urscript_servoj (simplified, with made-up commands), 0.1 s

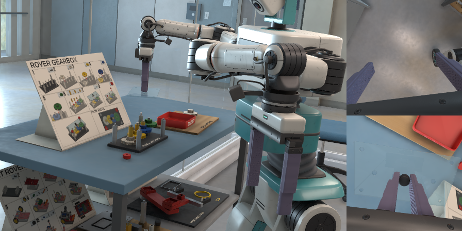R joints 74 99 -69 87 -87 96 7, 312 -623 976, -1 1 -100, 30 95 1, 21. L joints 94 -7 82 109 83 97 77, 314 516 994, 0 0 -100, 0 -100 0, 128. Torso joints 366. Base. Camera 756 1340 1351, -27 -93 -23, -96 26 8
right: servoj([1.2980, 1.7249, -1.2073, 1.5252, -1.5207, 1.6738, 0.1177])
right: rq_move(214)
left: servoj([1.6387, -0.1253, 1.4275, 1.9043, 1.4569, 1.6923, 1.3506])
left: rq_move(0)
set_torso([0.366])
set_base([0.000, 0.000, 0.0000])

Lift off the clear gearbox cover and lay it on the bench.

right: servoj([1.2861, 1.5891, -1.1623, 1.2593, -1.6053, 1.6869, 0.3143])
right: rq_move(255)
